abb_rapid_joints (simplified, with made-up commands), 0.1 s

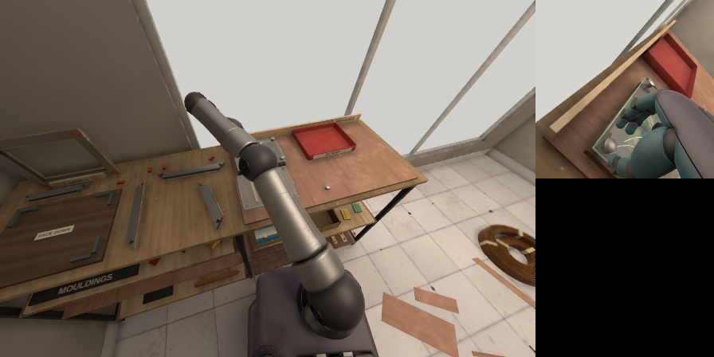R joints -29 67 21 21 -56 99 97, 686 273 95, 0 0 -100, 44 -90 0, 33, tips 15 23 124, 24 71 126, 6 71 125, -10 40 66, -21 39 60. Torso joints 592. Base. Camera 20 152 613, 64 -3 -77, -5 -100 0
MoveAbsJ [-29.2,66.9,21.2,21.4,-56.1,98.8,96.6], v10, fine, tool0;
g_MoveTo 32.9;
Set_thumb [15.2,22.9,124.1];
Set_index [23.8,70.8,125.6];
Set_middle [6.1,70.8,124.9];
Set_ring [-9.6,40.2,65.6];
Set_little [-21.2,39.2,59.5];
Set_torso [592.4];
Set_base [0.0,0.0,0.0];

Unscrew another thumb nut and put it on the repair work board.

MoveAbsJ [-29.0,66.9,21.2,22.8,-56.0,97.9,97.7], v60, fine, tool0;
g_MoveTo 32.8;
Set_thumb [14.5,22.6,124.7];
Set_index [23.5,71.1,125.7];
Set_middle [6.1,70.9,124.9];
Set_ring [-9.6,40.2,65.7];
Set_little [-20.6,39.2,59.5];
